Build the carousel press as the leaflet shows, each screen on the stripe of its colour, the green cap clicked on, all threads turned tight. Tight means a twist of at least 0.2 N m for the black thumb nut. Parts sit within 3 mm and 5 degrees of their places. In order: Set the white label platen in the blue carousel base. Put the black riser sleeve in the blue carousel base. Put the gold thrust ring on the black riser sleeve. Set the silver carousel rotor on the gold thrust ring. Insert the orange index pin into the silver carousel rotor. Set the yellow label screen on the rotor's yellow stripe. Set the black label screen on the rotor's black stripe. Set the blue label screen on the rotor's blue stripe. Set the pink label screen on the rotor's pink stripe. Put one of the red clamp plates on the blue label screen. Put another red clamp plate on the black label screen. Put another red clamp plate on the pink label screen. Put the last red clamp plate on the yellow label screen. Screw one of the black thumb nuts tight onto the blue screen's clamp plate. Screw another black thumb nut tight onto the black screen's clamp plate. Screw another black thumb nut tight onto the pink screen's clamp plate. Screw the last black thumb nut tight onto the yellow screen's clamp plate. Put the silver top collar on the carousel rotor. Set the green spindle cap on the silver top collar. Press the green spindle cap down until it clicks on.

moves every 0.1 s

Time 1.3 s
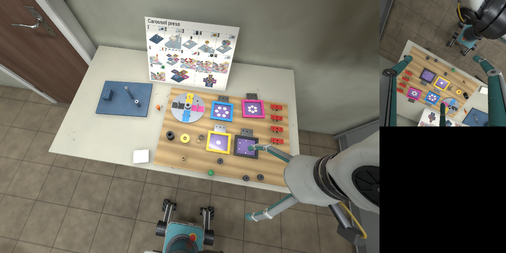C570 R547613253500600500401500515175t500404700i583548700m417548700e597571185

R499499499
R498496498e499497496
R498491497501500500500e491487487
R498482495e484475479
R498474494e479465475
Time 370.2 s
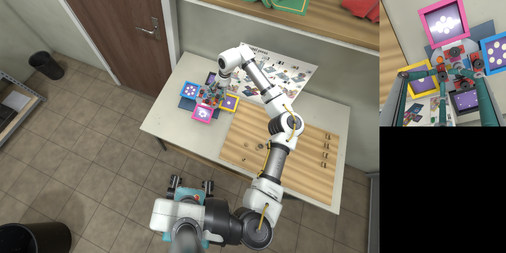C570 R537715379500600500464500593032t500477699i520511699m481511699e588652306

R498498499500502500500t500503500i496498500m504498500
R498498499500503500500
R499499499500508500500t500503500i496498500m503498500
R499499499500527500500t500503500
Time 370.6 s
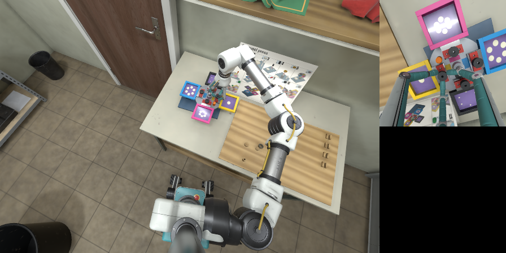C570 R537714379500600500470500595024t500481699i516509699m484509699e588652306

R499499499500548499500t500503499i495497498m505497498
R499499499500564499500t500511496i484491494m516490494
R499499499500571500500t500519493i474487489m525484489
R499499499500574500500t500517494i475488490
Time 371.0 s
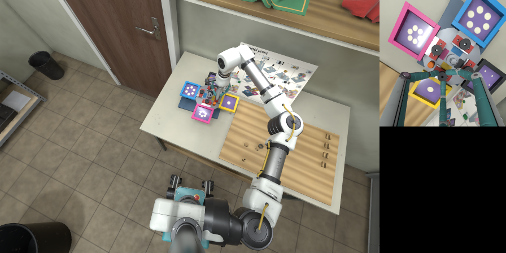C570 R537715378500600500538500592020t500484698i515506699m486509699e588652306

R499498499500574500500t500516495i476490490m522484490
R499498499500574500500t500515495
R499498499500574500500t500514495i477492491m520485491
R499498498500574500500i477492491
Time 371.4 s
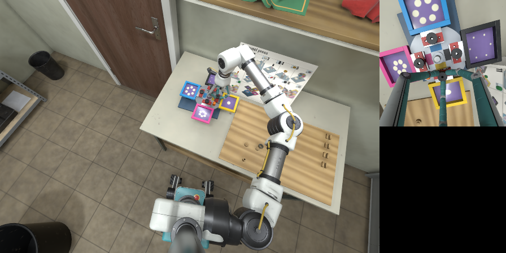C570 R537715379500600500594500533020t500484698i514506698m486509699e588653306

R499498498500574499500t500513496
R499498498500574499500
R498498499500574499500
R498498499500575500500
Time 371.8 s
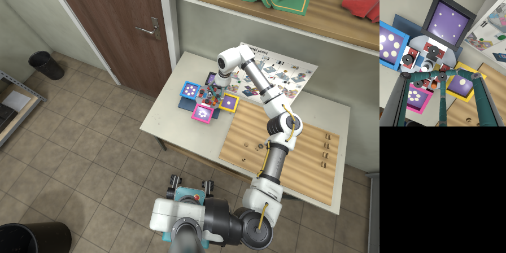C570 R537715378500600499588500452020t500484698i514507698m486509699e588653306

R498498499500575500500i477493491m521485490
R498498499501574500500
R498498499500574500500m520485491
R498498499500574500500
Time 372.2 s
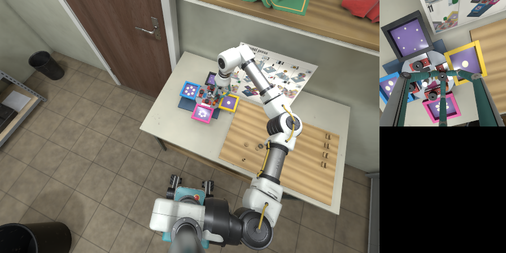C570 R537715378500600500522500402020t500483698i513509698m486509699e588654306

R498498499500574500500i479490492m520484491
R498498499500574499500
R498498499500574499500
R498499500500574499500
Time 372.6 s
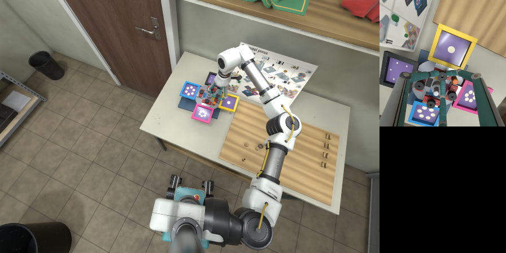C570 R536715378500600500451500413020t500483698i513508698m486509699e587655306

R499499500500574500500
R499498500500574500500
R499498500500574500500
R499498499500575499500
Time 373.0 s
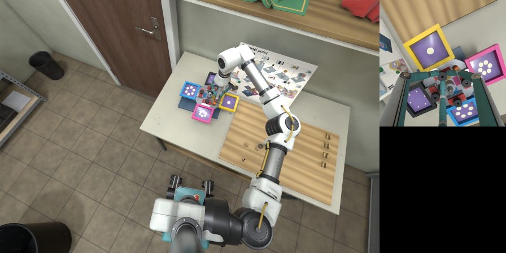C570 R536715378500600499402499478020t500483698i513508699m486509699e587656307

R499498499500575499500
R499498499500574499500t500510497i483492494m516487493
R500498499500570500500t500508498i487494495m513489494
R500498499500551500500
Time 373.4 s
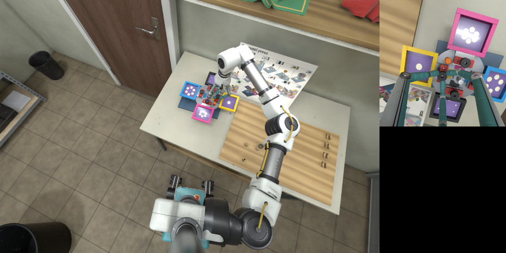C570 R536715378500600500418500558021t500483698i514508699m486508699e587656307

hold
Rt500509497i485494495m514489494
Rt500511497i483492494m516488493
Rt500512496i481491493m518487492
Rt500513496i480491492m519486492
R499497499500499500500t500506498i490495496m510493496
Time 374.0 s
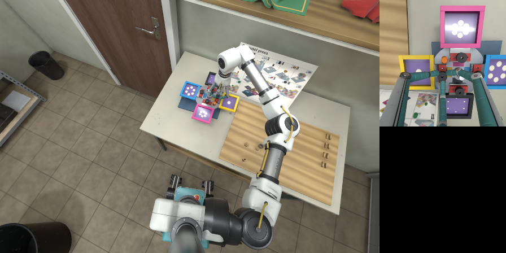C570 R537715378500600499435500576020t500483698i514508699m486509699e588657306

R499496499500496500500t500499500i500500501m500499500
R499495499500491500500i501501500m499500500
R499495499501485500500t500498500i501501500m499500500
R499497499501472500500t500498500i501501499m498501500
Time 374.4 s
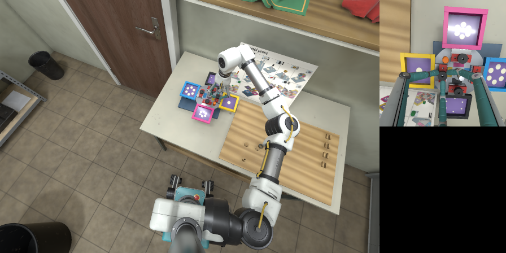C570 R537714378500600499431500572024t500481698i516509700m484509699e588656306

R499498499500453500500t500497500i502501500m498501500
R498499499500436499500t500498500
R498499499500426499500i503502500m498502500
R498499499500423500500t500499501m498501500
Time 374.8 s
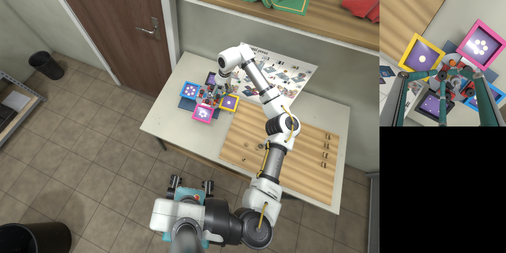C570 R537714379500600500404500527029t500478698i518510699m482510699e587656307

R499499499500422500500t500498501i502501500m498501500
R499499499500422500500
R499499499500422500500
R499498499500422500500
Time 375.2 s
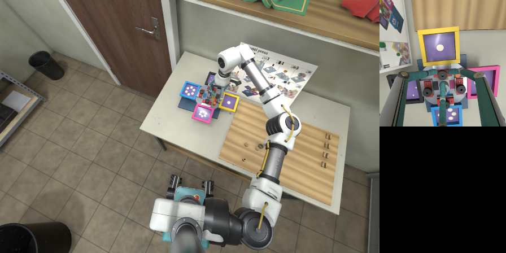C570 R537714379500600500418500442034t500477699i520511699m480512699e587655307

R499499499500422500500
R499499499500422500500
R499499499500422500500
R499498499500422500500
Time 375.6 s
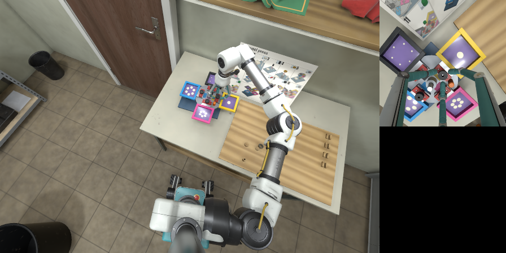C570 R537714379500600500493500400034t500476699i520511699m480512699e587654307

R499498499500422501500
R499499499500422501500
R499499499500422500500
R499499499500422500500
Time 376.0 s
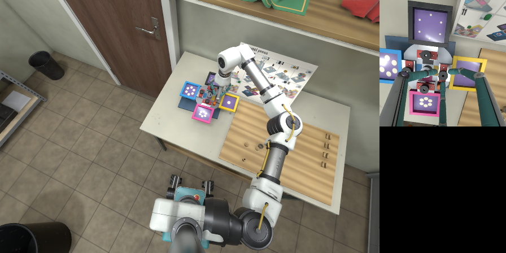C570 R537714379500600500580500440034t500476699i520511699m480512699e588653306

R499498499500422500500
R499498499500422500500
R499498499500422500500
R499499499500422500500
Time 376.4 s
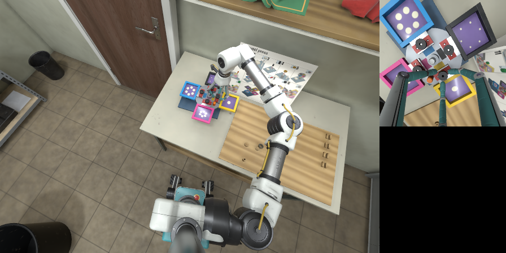C570 R537714379500600500597500524034t500476699i520511699m480512699e588652306

R499499499500422501500
R499499499500422501500
R499499499500422500500
R498500499500422500500
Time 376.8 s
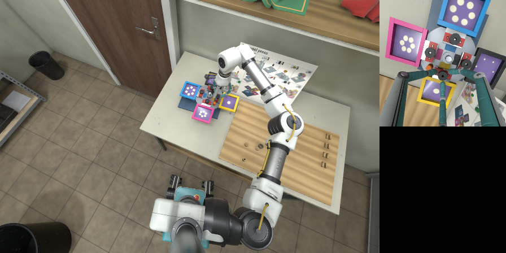C570 R537714379500600500553500585034t500476699i520511699m480512699e588652306

R498502499500422500500
R498502499500435500500
R499501499500459500500
R499500499500481500500
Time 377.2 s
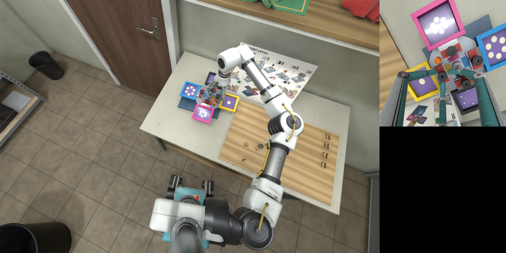C570 R536715379500600500469500595034t500476699i520511699m480512699e588652306

hold
hold
hold
R499498499500501500500t500502500i498499500m502499500
R499498499500502500500t500505500i496498500m504498500
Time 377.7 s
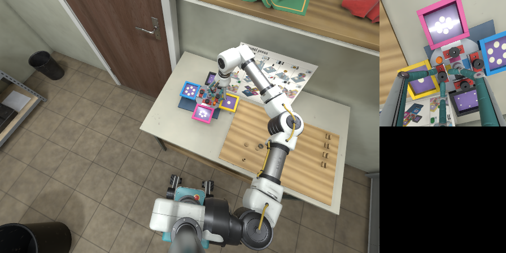C570 R537715379500600500464500593033t500477699i520511699m480511699e588652306

R499498499500504500500m504498500
R499499499500508500500t500505500i496498500m504498500
R499499499500527500500t500504499i495497499m505497499
R499499499500548499500t500509497i489494496m512493496
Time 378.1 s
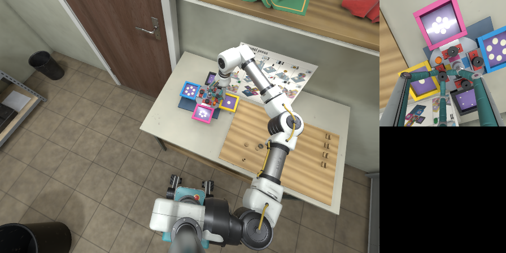C570 R537715379500600500470500595024t500481700i515509699m484510700e588652306

R499499499500564499500m511492496
R498499499500571499500t500511497i487494496m512491496
R498498499501573500500t500511497i486494496m512490495
R499498499501574500500t500510497i487495496
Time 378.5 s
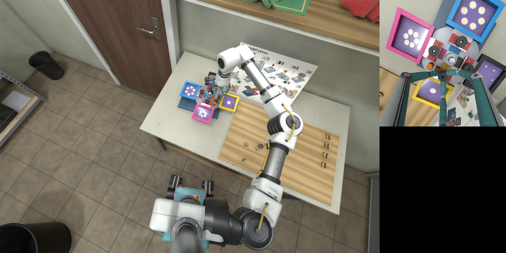C570 R537715379500600499548500588021t500483699i514507699m486510699e588652306

R499498499500574500500t500509497i488495496m511490495
R499498499500574500500t500508498i489496497m510491496
R499498499500574500500t500507498i490496497m509491496
R499498498500575499500i490497497
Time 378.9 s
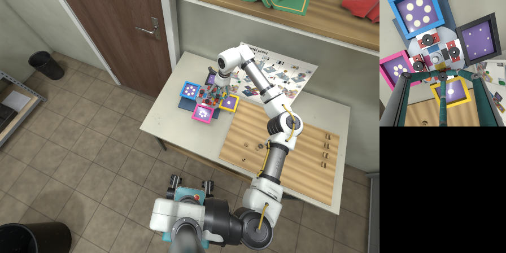C570 R537715379500600500597500523021t500483699i514508699m485510699e588653306

R499499498500575500500m508491497
R498499498500574500500t500506498i490497497m507492497
R499498499500574500500
R498498499500574499500i491497497
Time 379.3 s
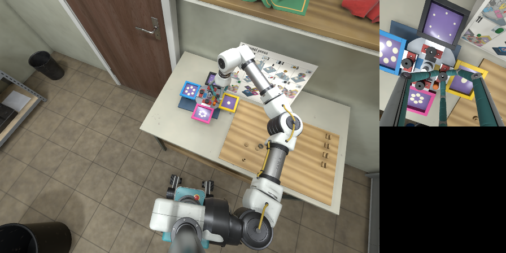C570 R537715379500600500582500443022t500483699i514508699m485509699e588654306

R498498499500574499500
R498498499500574499500
R498499499500574500500t500508498i489496496m509491496
R498499499500574500500t500509498i487495496m511490496
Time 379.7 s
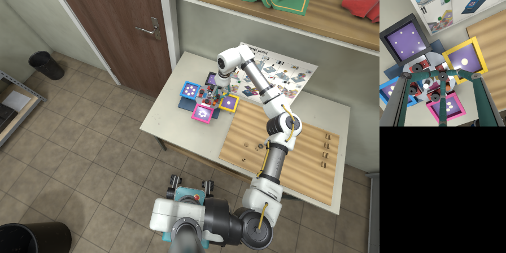C570 R537715379500600500512500401022t500483699i514508699m485509699e587654306

R498498499500574500500t500510497i486494495m512490495
R498498499500574500500i485493495m512489495
R498498499500574500500i486494495m511490495
R498498499500574499500
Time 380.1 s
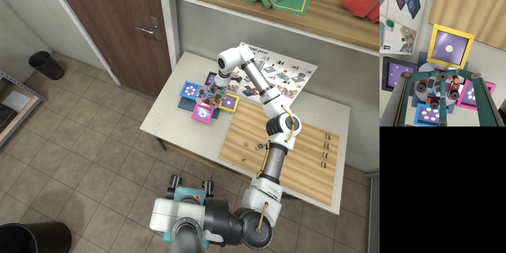C570 R536715378500600500434499425021t500483699i514508699m486509699e587655306

R498498499500575499500i487495495
R498498499500575499500
R499498499501574500500t500510497i487496496
R499498500501574500500
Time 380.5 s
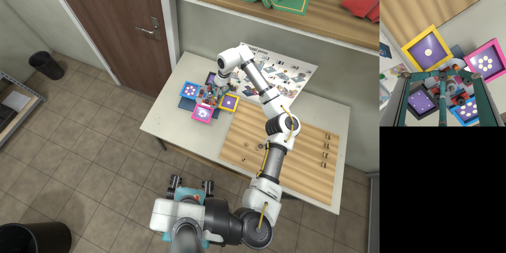C570 R536715378500600500400500500021t500482699i514508699m485509699e587656307

R499498500500574500500
R499498500500570500500t500507498i491498497m507493497
R499499499500551500500
Rt500508498i489497497m509492497
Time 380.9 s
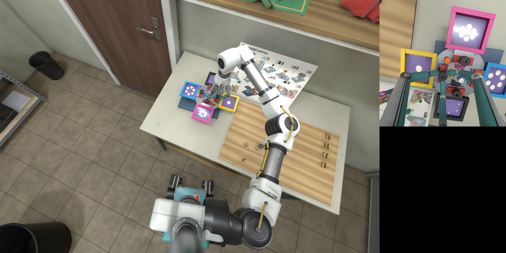C570 R536715379500600500428500570022t500482699i514508699m485509699e587657307

R499498499500511500500i490497497m508492497
hold
Rt500507498i491497497
Rm508493497
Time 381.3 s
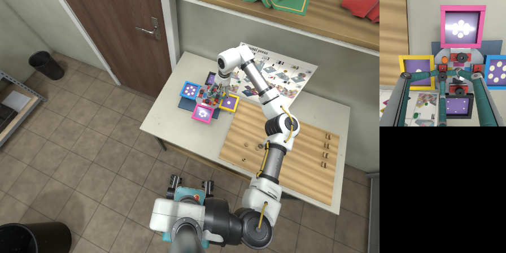C570 R536715379500600500435500576022t500482699i514508699m485508699e587657307

R499498499500498500500t500504499i496499499m504496498
R499497499500494500500t500501500i499500500m500500501
R499496499500480500500t500499500i501501500m499500500
R499497499500459500500t500498500i501501500m499501500
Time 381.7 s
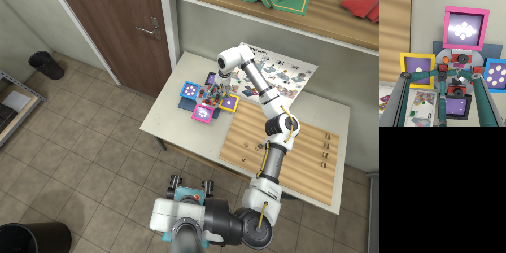C570 R536714379500600500426500568025t500480700i515509699m483509700e587657307

R499497499500441500500i502501499m499501499
R499499499500431500500t500497500i503501500m498502500
R499499499500428500500t500498500i503501500
R499499499500427500500i503501501m498501500
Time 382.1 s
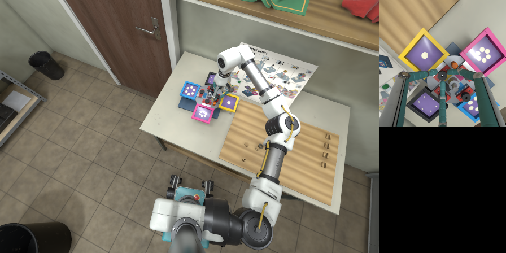C570 R536714379500600499400500498030t500478700i518510699m481511700e587656307

R499499499500427500500
R499498499500426500500
R499499499500426500500t500499500i501501500
R499499499500426500500
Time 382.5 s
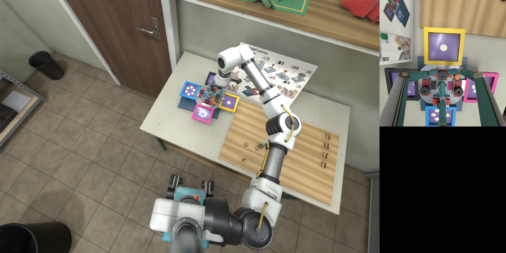C570 R537714379500600499427500432032t500478700i520511700m480511700e587655307

R499499499500426500500
R499499499500426501500
R499498499500426501500
R499499499500426501500
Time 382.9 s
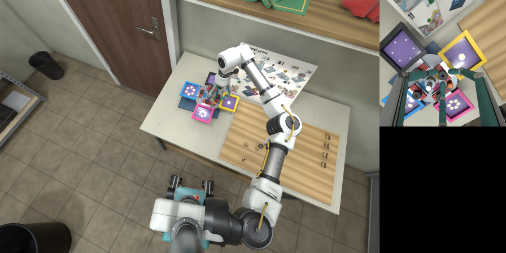C570 R537714379500600499513499401033t500477700i520511700m480511700e587654307

R499499499501426500500
R499499499501426500500
R499498499500426500500
R499498499500426500500
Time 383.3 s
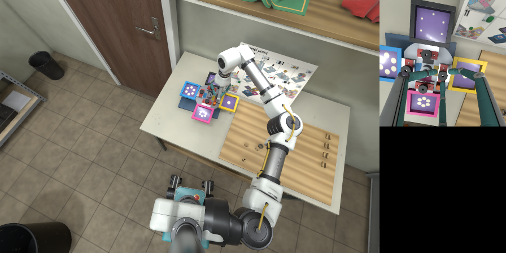C570 R537714379500600500582500443033t500477700i520511700m480511700e588653306

R498498499500426500500
R499499499500427500500
R499499499500427500500
R499499499500426500500
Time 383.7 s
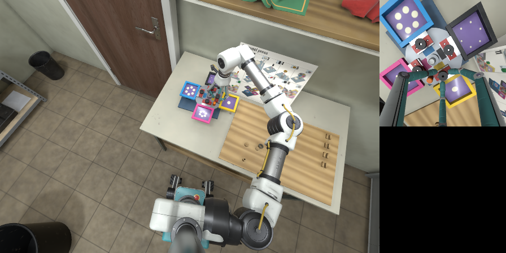C570 R537714379500600500597500523033t500477700i520511700m480511700e588653306

R499499499500426500500
R499498499500426500500
R499498499500426500500
R499499499500426500500
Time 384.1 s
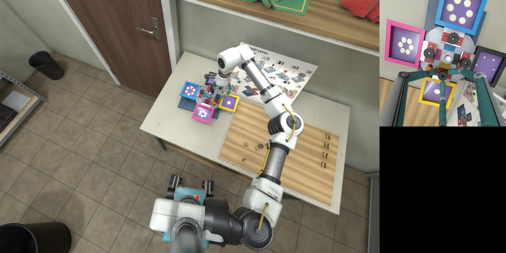C570 R537714379500600500548500588033t500477700i520511700m480511700e588652306

R499500499500426500500
R499501499500426500500
R498501499500439500500
R498501499500461500500
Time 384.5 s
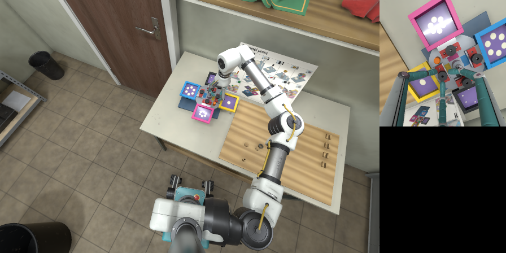C570 R537715379500600500473500596033t500477700i520511700m480511700e588652306

hold
hold
hold
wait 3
R499498499500501500500t500505500i496498500m505498500
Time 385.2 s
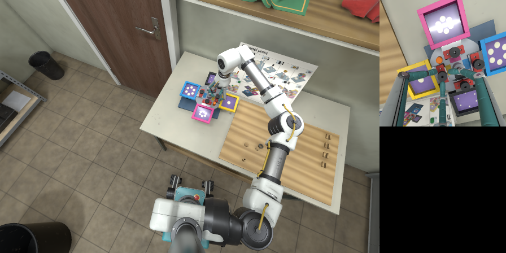C570 R537715379500600500464500593033t500477700i520511700m480511700e588652306

R499498499500502500500
R499498499500504500500t500505500i496498500m504498500
R499499499500508500500t500503499i496498499m504497499
R499499499500527500500t500507498i491495497m509494497
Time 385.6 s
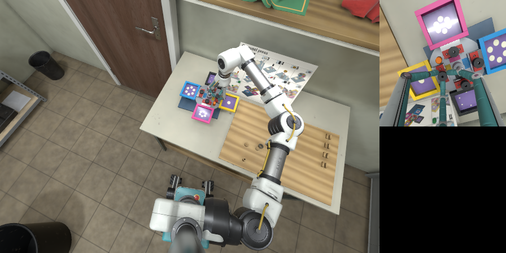C570 R537715379500600500468500595024t500482700i516509699m484510700e588652306

R499499499500548500500t500505498i494496498m507495497
R499498499500564500500
R499498498500571500500t500506498i494497498m507494497
R498498498500573500500t500507498i492497497m508493497
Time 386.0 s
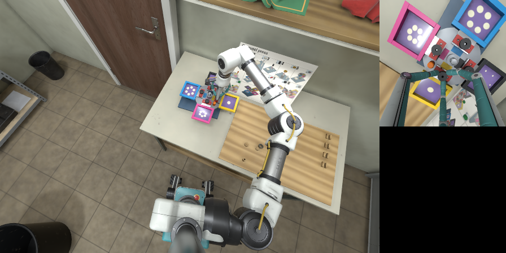C570 R537715378500600500538500593022t500483699i515508699m486510699e588653306

R498498498500574500500i491496497
R498498499500574500500m508492497
R499498499500574500500
R499498499500574500500t500507498i491495497m509491496
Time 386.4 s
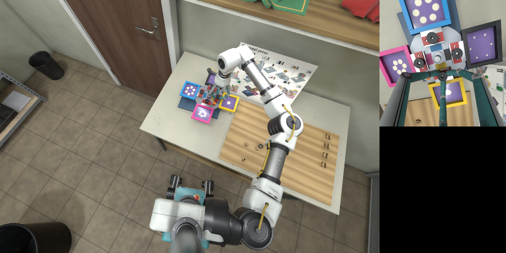C570 R537715378500600500590500543021t500483699i515509699m486510699e588653306

R499498499500575499500t500506498m508492496
R498498499500575499500i491496497
R498498499500574499500
R498498499500574500500
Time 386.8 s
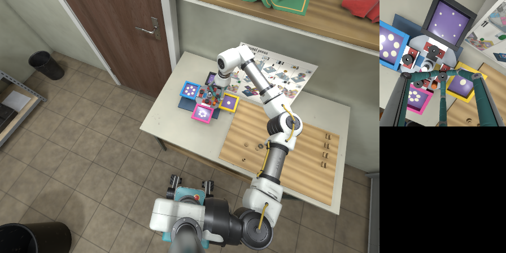C570 R537715378500600500588500452021t500483699i515509699m486510699e588653306

R499498499500574500500t500507498i490495497m509491497
R499498499500574500500
R499498499500574500500t500509498i488494496m511490496
R498498499500574499500t500507498i490495497m509491496
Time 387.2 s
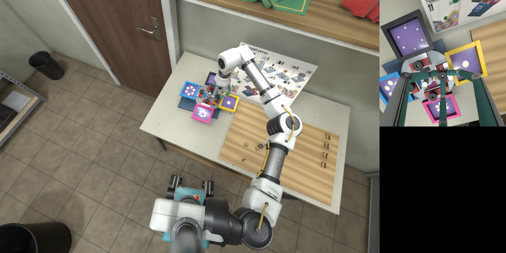C570 R537715378500600500523500403021t500483699i514509699m486509699e588654306

R499498499500575499500i491495497m508491496
R498498499500575499500t500506498i492496497m507491496
R499498499500574500500m507492497
R499498499501574500500m506492497
